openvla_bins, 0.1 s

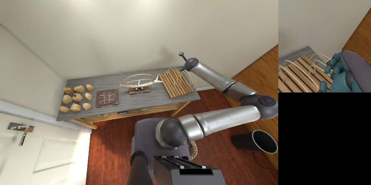R 385 -203 814, -14 23 96, 81 -53 25, 8, tips 17 30 106, 18 64 108, 6 43 74, -10 40 66, -21 39 59. Base. Head 0 60. Camera 864, 0 -50 -87

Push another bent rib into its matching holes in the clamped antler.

145 126 136 124 132 139 23 128 128 128 128 128 128 128 128 128 128 128 128 128 128 128 128 128 128 128 128
